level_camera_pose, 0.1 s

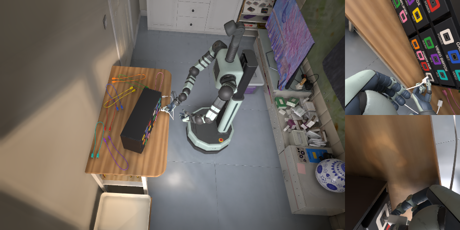R 5 1615 1115, -91 -5 -40, 1 99 -15, 0, tips 9 31 104, 19 48 105, 5 38 53, -8 36 47. L 152 1440 976, -33 19 93, 41 -86 32, 24, tips 12 -21 104, 18 -58 106, 3 -57 105, -10 -58 102. Base. Camera 1658, 5 83 55, 100 -5 0
R501904529409495460501599485000t500500500i500500500m500500500r500500500 L538860494467519593541414532024t500500500i500500500m500500500r500500500 B500500500

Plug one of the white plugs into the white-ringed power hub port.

R501903529409494460500599485000t505513495i497486495
